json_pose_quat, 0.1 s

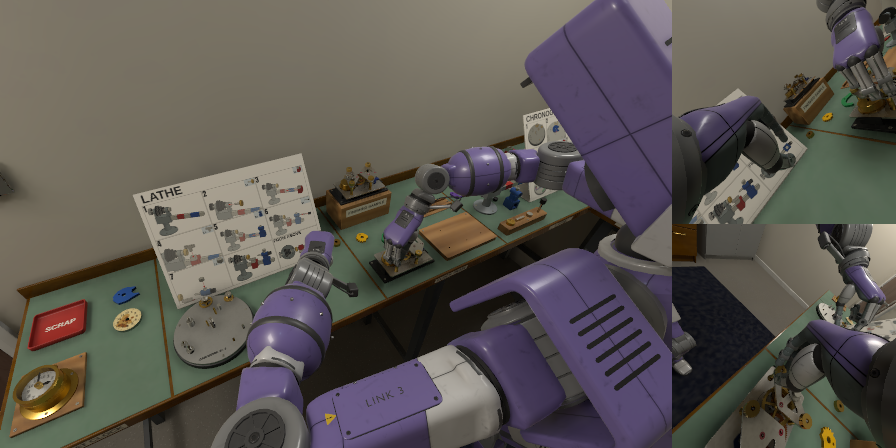R 443 72 76, 0 -1 -100, -28 96 -1, 9, tips 15 36 124, 24 60 125, 6 60 125, -10 42 58. L 494 263 121, 41 -18 -89, -76 47 -44, 11, tips 15 -28 124, 16 -66 125, 7 -44 74, -10 -40 66. Base. Camera 1 477 713, 67 -33 -67, -44 -90 0
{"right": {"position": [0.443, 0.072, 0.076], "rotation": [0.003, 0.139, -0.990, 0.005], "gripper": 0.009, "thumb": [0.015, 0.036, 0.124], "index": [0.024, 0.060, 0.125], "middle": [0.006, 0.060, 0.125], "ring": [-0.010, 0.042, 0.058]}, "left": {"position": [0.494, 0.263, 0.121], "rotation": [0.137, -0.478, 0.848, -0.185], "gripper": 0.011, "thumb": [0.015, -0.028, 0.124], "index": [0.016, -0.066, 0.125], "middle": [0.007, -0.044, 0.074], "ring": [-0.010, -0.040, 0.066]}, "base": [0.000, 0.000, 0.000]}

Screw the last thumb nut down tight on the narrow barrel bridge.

{"right": {"position": [0.442, 0.072, 0.076], "rotation": [0.001, -0.039, -0.999, 0.001], "gripper": 0.000, "thumb": [0.017, 0.052, 0.118], "index": [0.022, 0.051, 0.122], "middle": [0.006, 0.053, 0.122], "ring": [-0.010, 0.042, 0.056]}, "left": {"position": [0.495, 0.264, 0.121], "rotation": [0.136, -0.478, 0.848, -0.185], "index": [0.015, -0.066, 0.125]}}
